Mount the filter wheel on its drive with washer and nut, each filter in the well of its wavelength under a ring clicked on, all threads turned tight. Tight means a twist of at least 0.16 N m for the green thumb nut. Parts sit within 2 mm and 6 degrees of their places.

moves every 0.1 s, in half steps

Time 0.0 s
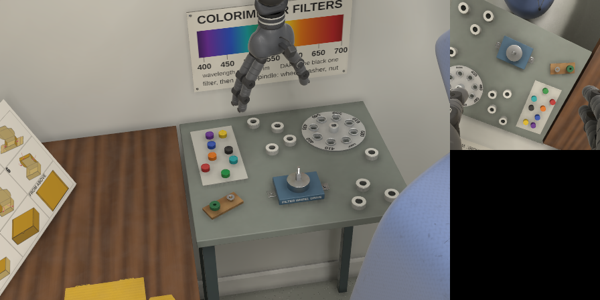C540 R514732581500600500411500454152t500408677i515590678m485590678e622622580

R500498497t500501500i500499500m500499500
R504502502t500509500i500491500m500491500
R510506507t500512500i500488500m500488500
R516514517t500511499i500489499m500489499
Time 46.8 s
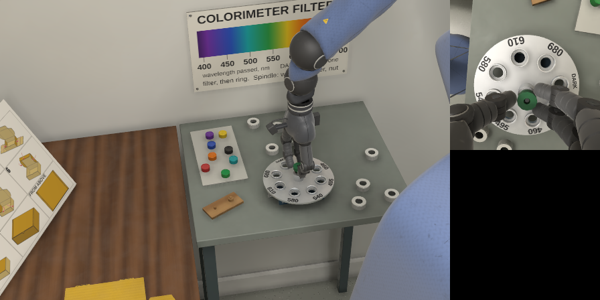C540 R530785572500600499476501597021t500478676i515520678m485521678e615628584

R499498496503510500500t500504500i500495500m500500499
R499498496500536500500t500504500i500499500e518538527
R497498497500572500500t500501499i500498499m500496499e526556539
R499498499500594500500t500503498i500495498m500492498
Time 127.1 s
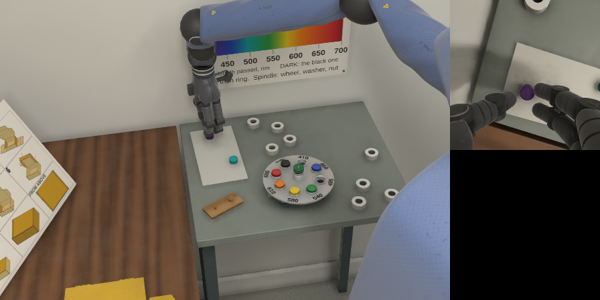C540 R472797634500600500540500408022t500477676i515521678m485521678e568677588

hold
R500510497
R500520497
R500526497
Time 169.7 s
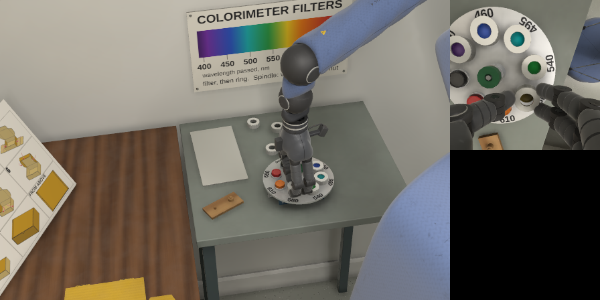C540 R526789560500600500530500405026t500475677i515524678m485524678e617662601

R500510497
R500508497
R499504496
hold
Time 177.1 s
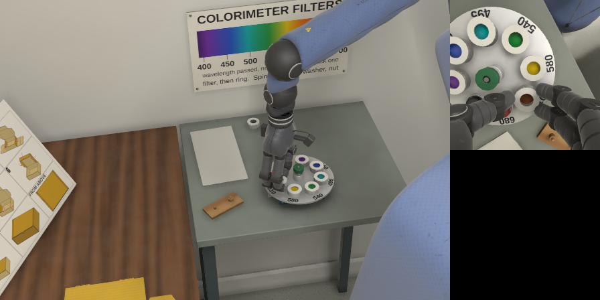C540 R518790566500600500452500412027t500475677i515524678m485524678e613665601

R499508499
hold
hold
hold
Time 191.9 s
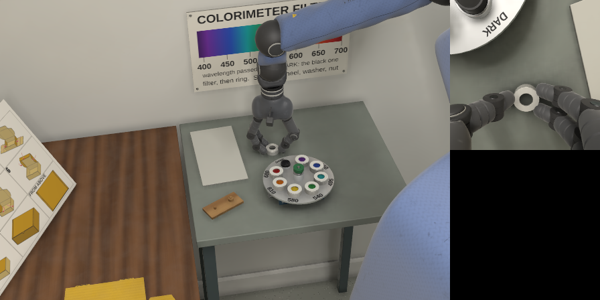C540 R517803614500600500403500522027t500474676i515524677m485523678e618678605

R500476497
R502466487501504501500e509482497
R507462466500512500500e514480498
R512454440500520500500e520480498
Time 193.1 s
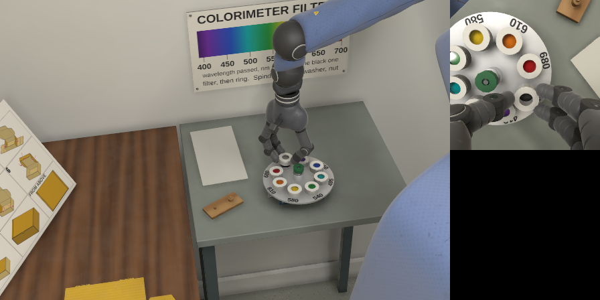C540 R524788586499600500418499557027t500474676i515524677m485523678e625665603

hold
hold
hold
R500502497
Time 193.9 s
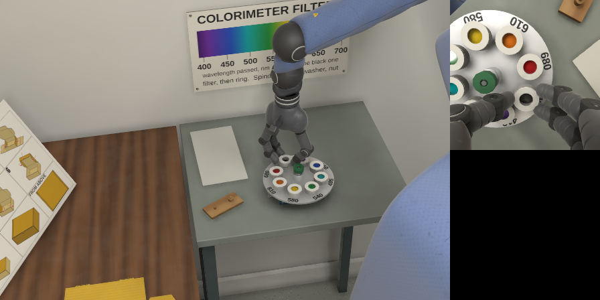C540 R524790585500600500417500556027t500474676i515524677m485523678e624666603

R500506497
hold
hold
hold
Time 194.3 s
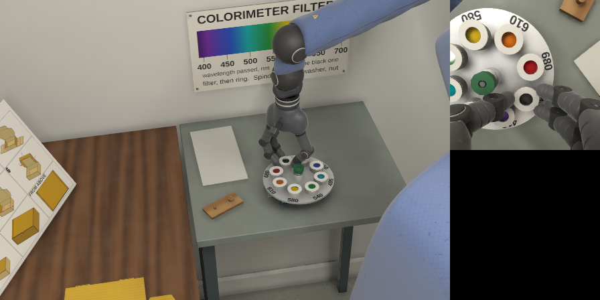C540 R524791585499600500417500556027t500474676i515524677m485523678e624667604

R499498496501498499500t500504499i500497499m500497499
Rt500501500i500499500m500499500
Rt500498500i500502500m500502500
R499496499500502500500i500502500m500502500
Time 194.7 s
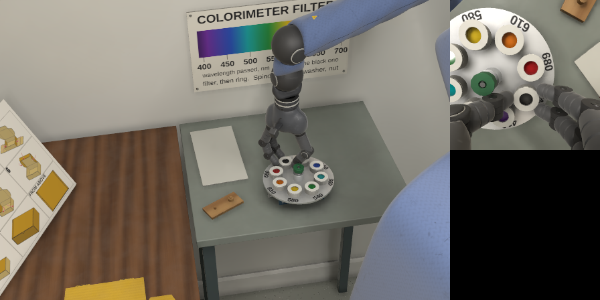C540 R524791585500600500417500556030t500473676i515525678m485525678e624667603

R499488499
R500478497
R500470497
R500470497m500502500
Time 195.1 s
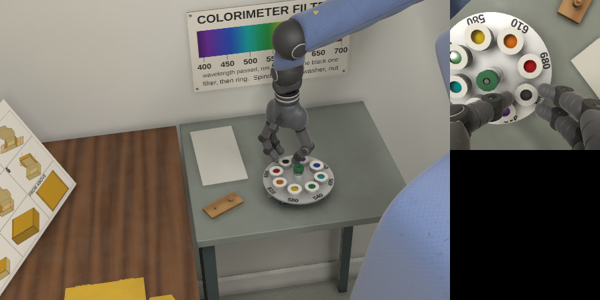C540 R524786585500600500417500556031t500472676i515526677m485526678e624665603

Rt500499500i500501500
Rm500502500
R499498499
Ri500501500
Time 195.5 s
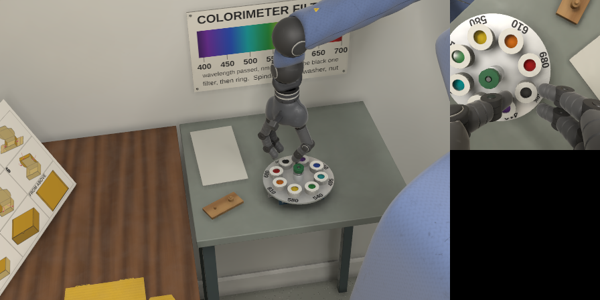C540 R524785586500600500417500556033t500471676i515527677m485528678e625664603

R499496496t500503500i500497500m500496500
hold
Rt500503500i500496500m500496500
Rt500503500i500496500m500495500
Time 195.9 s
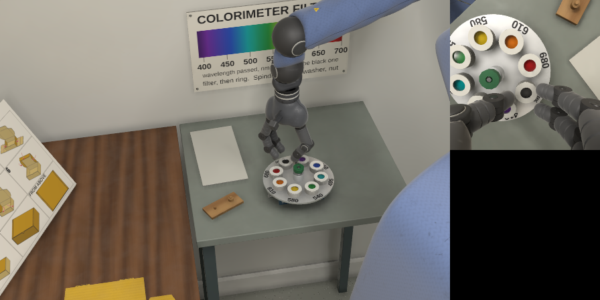C540 R524785585500600500417500556027t500475676i515524677m485524678e625664603

Rt500503501i500496501
Rt500503501i500496501m500495501
Rt500504500i500496500m500495500
Rt500505500i500494500m500495500
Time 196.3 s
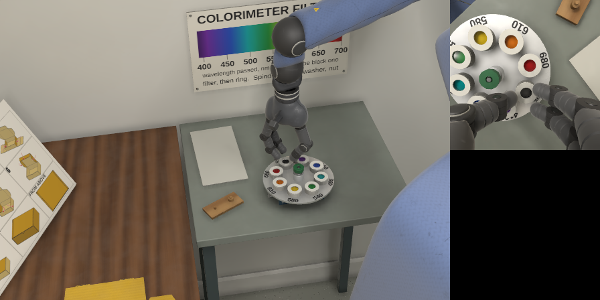C540 R524785585500600500417500556017t500479677i515519678m485518678e625664603

Rt500505500i500495500m500494500
Rt500505500i500495500m500495500
Rt500505500i500494500m500494500
Rt500505500i500495500m500494500
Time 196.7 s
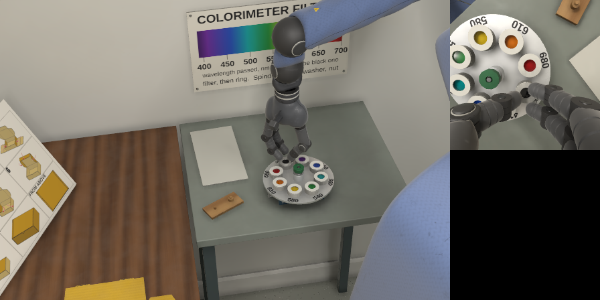C540 R524785585500600500417500556004t500485677i515512678m485511678e625664603

Rt500505500i500494500m500494500
Rt500505500i500495500
Rt500501499i500499499m500498499
R500504497500496500500t500504498i500497498m500496498
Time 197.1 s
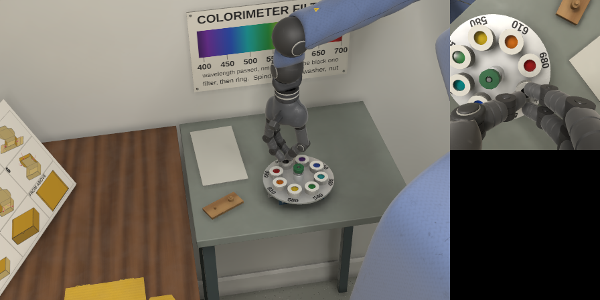C540 R524785585500600500417500556000t500490676i515508678m485506678e625664603

R500512497500494500500t500506498i500495498m500495498
R500516497t500507498i500494498m500495498
R500516497t500503499i500497499m500497499
R501516499t500501500i500500501m500499500
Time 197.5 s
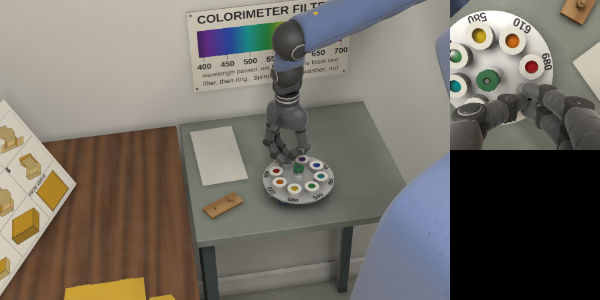C540 R524788585500600500416500554000t500493675i515505677m485505677e624666603

R501520499t500501500i500499500e497512503
R501526499t500504499i500497499m500496499
R501530499t500505498i500496498
hold
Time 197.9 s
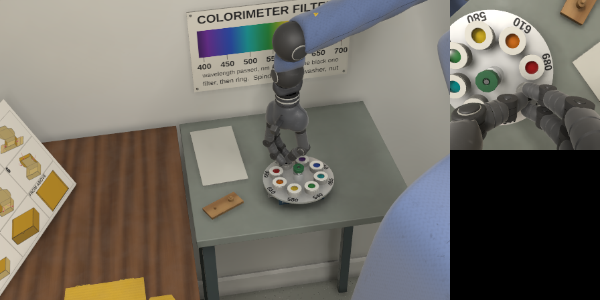C540 R524788585500600500416500554000t500493675i515505677m485505677e624666603

R501530499i500496499
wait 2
R501506499
R503486497
R513478499500494500500
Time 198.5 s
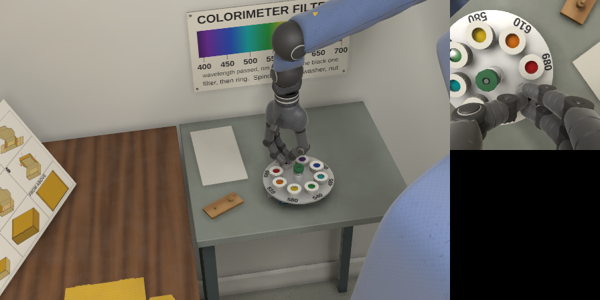C540 R524788586500600500416500554000t500492675i515505677m485504677e624666603

R526478498500486500500m500496498
R538486500501476501500e537488498
R544494500500472500500e540490498
R539502504500474500500
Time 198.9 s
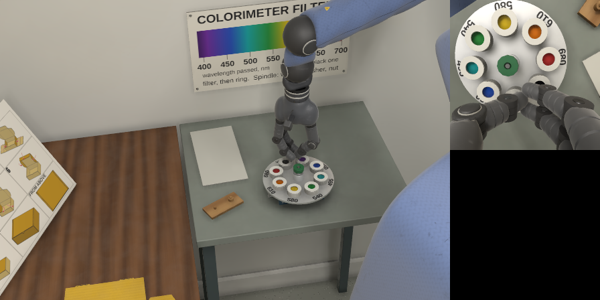C540 R531785586500600500409500541000t500493675i515505677m485504677e632662603

R528510501500480500500
R516516499501488499500
R504516499t500503499i500498499m500498499
R500518497t500500501i500501500m500499500
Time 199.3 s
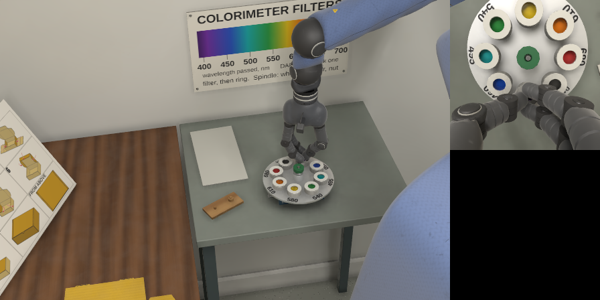C540 R535788587500600500405500532000t500493675i515505677m485504677e635664603

R499522496t500501500i500499500
R500526497t500504498i500497499m500497499
R499530499t500505498m500496498
R500530497
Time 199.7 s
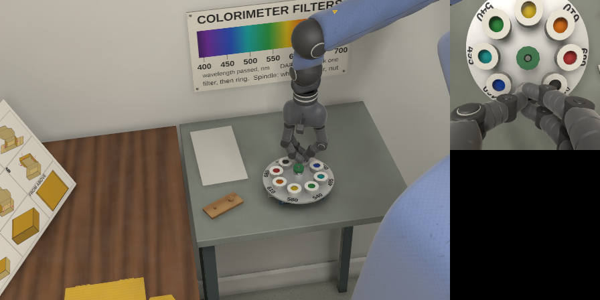C540 R535789587500600500405500532000t500492675i515505676m485504677e635664603

R500530497
hold
hold
R500506497e503500500
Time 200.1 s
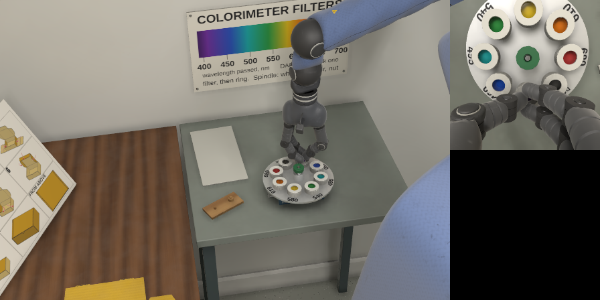C540 R535789587500600500405500532000t500492674i515505676m485504677e635665603

R502484496e510486496
R509478489i500496499
R518478481501496501500
R529488473500494500500
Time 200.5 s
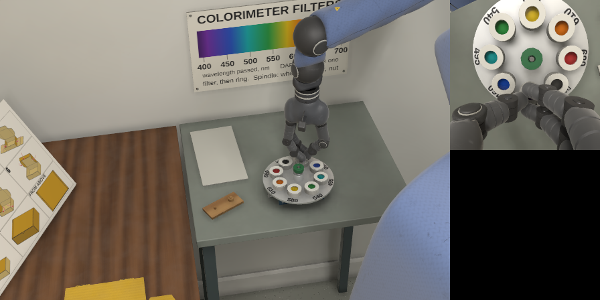C540 R537786586500600500405500531000t500493675i515505677m485505677e637662603

R535494470500492500500
R532502473500492500500
R523510478500494500500
R512516486
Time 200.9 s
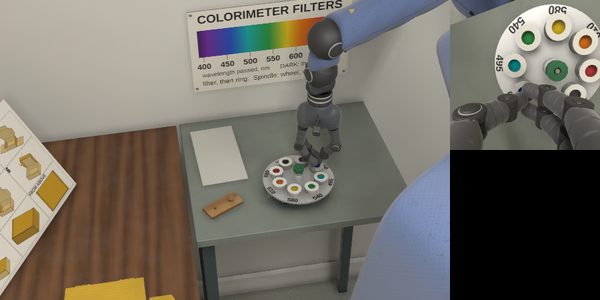C540 R543786581500600500403499526000t500493675i515505677m485505677e642662603

R503518494t500499500i500500501m500499500
R499518499i500500501e494510503
R499522499t500501500i500499500
R500526497t500505498i500498499m500497499
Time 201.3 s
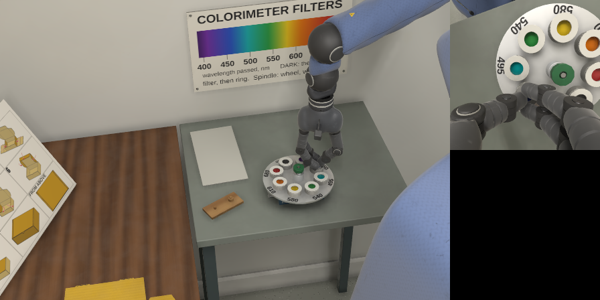C540 R544788580500600500403500525000t500492675i515504677m485504677e642663603

R501530499i500497499m500496499
Rt500506499
R501530499
hold
hold
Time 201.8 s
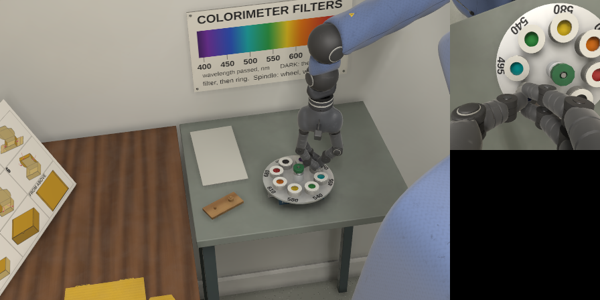C540 R544788580500600500403500525000t500492675i515504677m485505677e642664603

R501506499
R502486496
R502478487
R504478472501498501500t500503499i500497499m500497499
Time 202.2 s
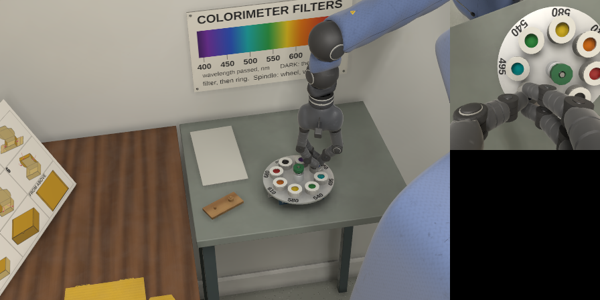C540 R544786579500600500403500525000t500493676i515505677m485505678e643663603

R506486456500496500500m500498499e497488497
R506494451501496499500
R503502456501496499500t500503499i500498499
R502512468
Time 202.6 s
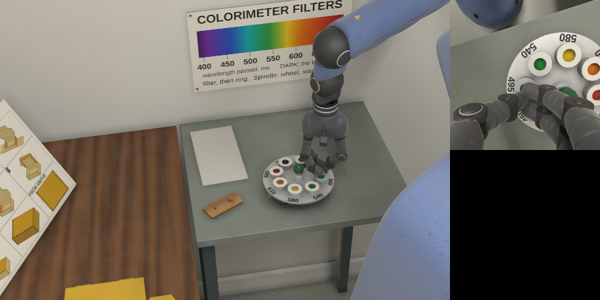C540 R545786570500600501403500522000t500493676i515505677m485505678e641660602

R501516483
R500518492t500501499i500499499m500499499
R499518496t500499500i500499500m500500499
R499522496t500501500m500499500
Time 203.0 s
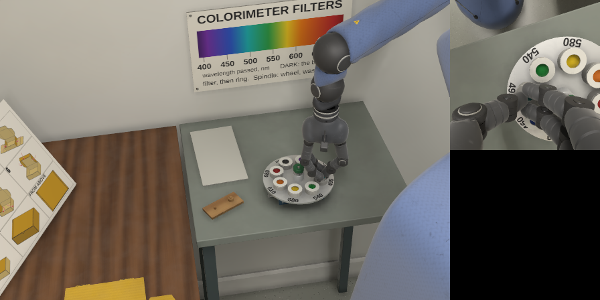C540 R545788569500600501403500522000t500492675i515505677m485505677e639662603

R500526497t500505498i500496499m500496499
R500530497t500506498i500495499
hold
R500530497
hold
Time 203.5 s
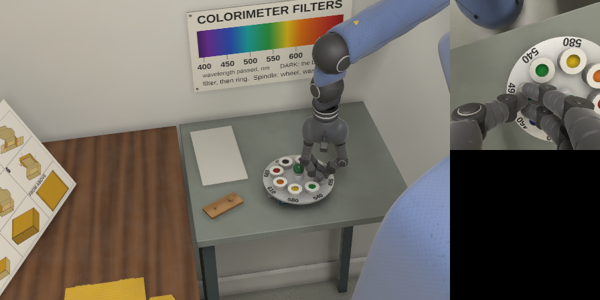C540 R545788569500600500403500522000t500492675i515505677m485505677e639663603

hold
R500506497
R499486496499498501500e511490495
R493478487499496501500
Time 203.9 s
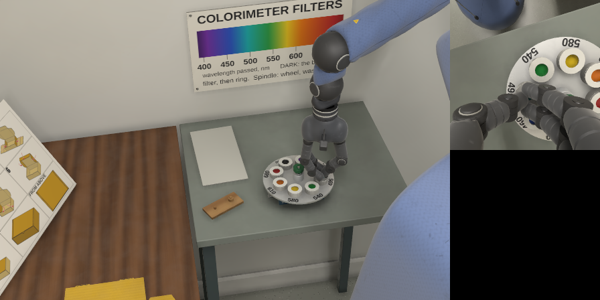C540 R545787569500600499402500522000t500493676i515505678m485505677e640662603

R487478477501494501500t500503499i500497499m500497499
R477486467503490500500i500498499m500498499
R471496461500488500500t500502499
R473504465500488500500
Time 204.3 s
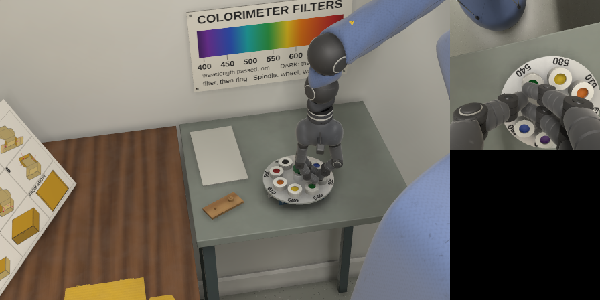C540 R540785562500600500401500515000t500493676i515505678m485505677e634660602

R480510475500492500500t500503499
R489514486500496500500
R496518493t500502499i500499499m500499499
R500518497t500499500i500501500m500501500
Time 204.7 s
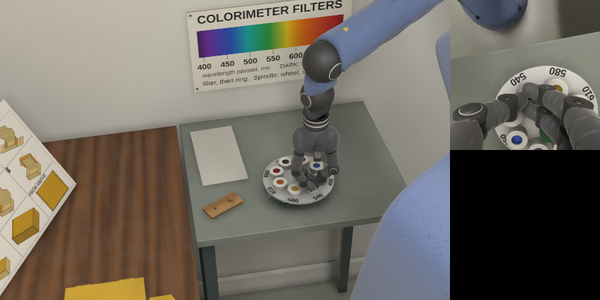C540 R538788560500600500401500512000t500493676i515505677m485505677e629661602

R499522499t500501500i500499500m500499500
R499526499t500505498i500496499m500496499e497518506
R499530499t500506498m500495499e497518506
hold
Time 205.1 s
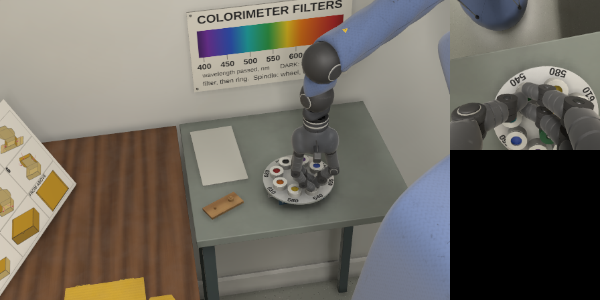C540 R538788560500600500401500512000t500492675i515504677m485504677e628661602

Ri500496499
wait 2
R501506499
R499484499
R489478497
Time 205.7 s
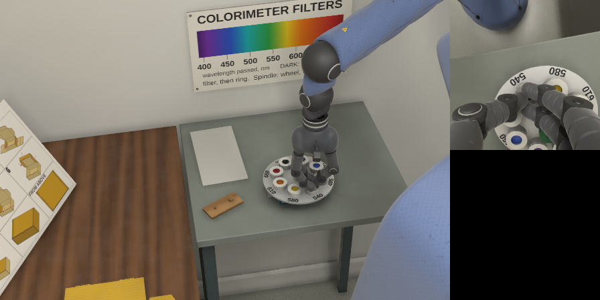C540 R538788561500600500401500512000t500493676i515504677m485504677e629661602

R479480492t500503499i500498499m500498499
R465488489t500502499m500499499
R455494490e461496496
R458502493t500503499m500498499
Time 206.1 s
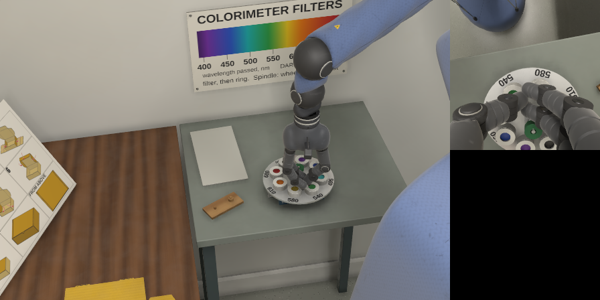C540 R532785559500600500401500512000t500493676i515505677m485505677e623659601

R469510493m500497499
R485514495
R494518497t500499500i500501500m500501500
R497518497m500501500
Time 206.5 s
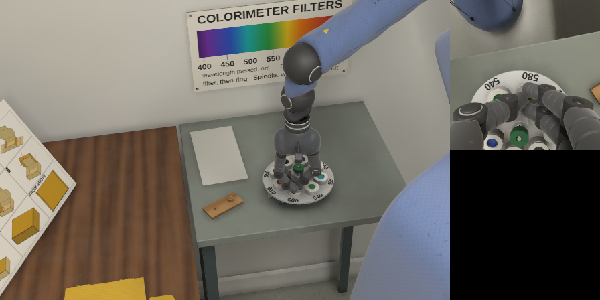C540 R528788559500600500401500512000t500493676i515505677m485505677e618661601

R497520497t500501500i500499500m500499500
R497526497t500505498i500496499m500497499
R499528499t500506498m500496499
R500530497
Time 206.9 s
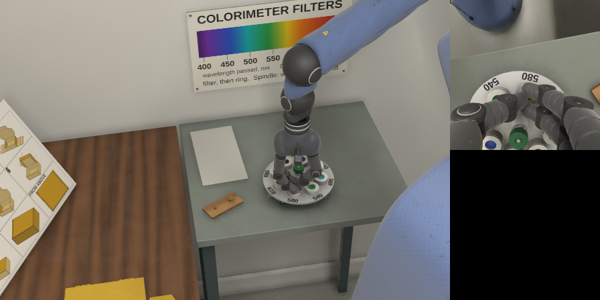C540 R527788559500600500401500512000t500492675i515505677m485504677e618662601

hold
hold
R500506497
R499484499e511490498
R490478504e507486496
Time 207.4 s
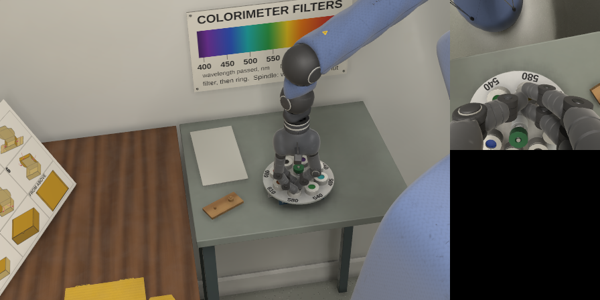C540 R527788559500600500401500512000t500493675i515504677m485504677e618661601

R481478509t500504499i500497499m500497499e500488497
R474488516t500503499i500498499m500498499
R467496523
R467504523t500502499i500498499m500499499
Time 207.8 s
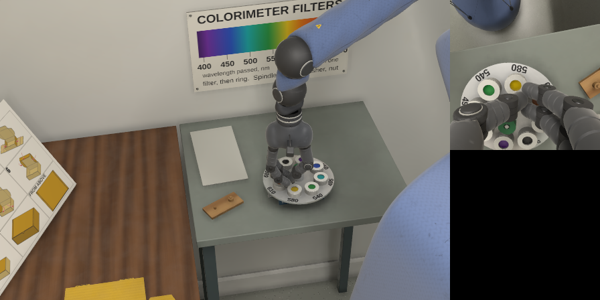C540 R522785563500600500401500512000t500493676i515505678m485505678e616660600

R474510519m500498499
R486514508t500503499
R494516500t500499500i500500499m500499500
R499516499t500499500i500500499m500499500
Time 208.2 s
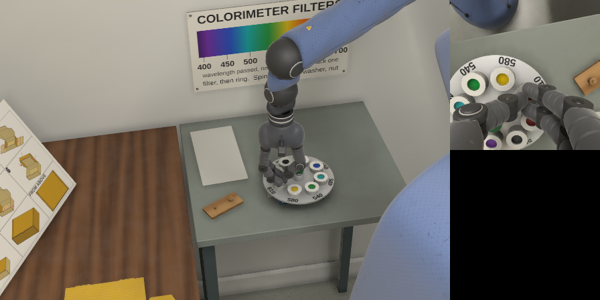C540 R519788566500600500401500512000t500493676i515505677m485505677e613662600

R500522497t500501500i500499500
R500526497t500505498i500496499m500496499
R500530497t500506498i500495499
Rm500496498
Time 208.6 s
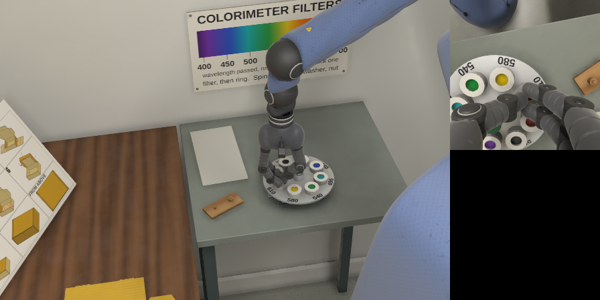C540 R518788566500600500401500512000t500493675i515505677m485505677e613663601

R501530499t500504499i500497499m500495499
Rt500503499i500498499m500496499e498516504
hold
hold
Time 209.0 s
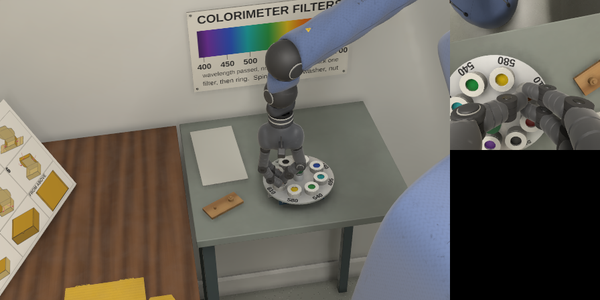C540 R518789566500600500401500512000t500492674i515505677m485504677e612662600

R501506499
R501484499
R500478508t500503500m500497500
R498478518t500504499i500497499m500498499
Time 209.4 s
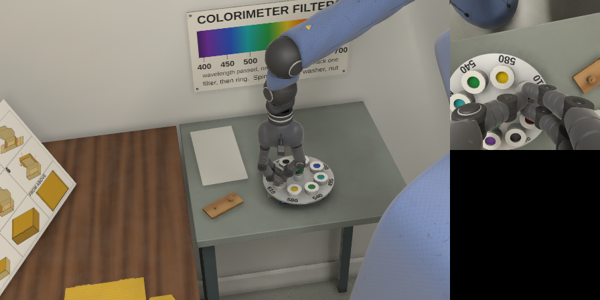C540 R518787567500600500401500512000t500492675i515505677m485504677e614661600

R496486531t500505499
R494494541t500504498e510498502
R495504538
R495508530t500503499i500497499
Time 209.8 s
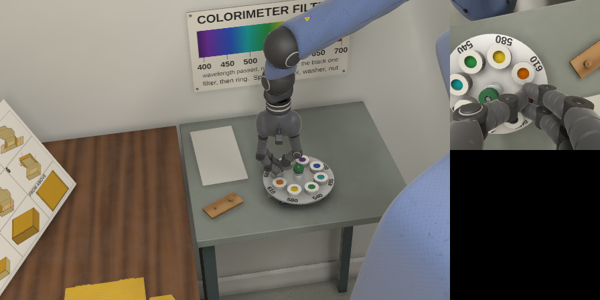C540 R517785575500600500401500512000t500493675i515505677m485505677e615660600

R497516514t500504498i500496498m500497498
R498516504t500501500i500499500m500500499
R500518497t500501500m500500501
R499520496t500501500m500498500
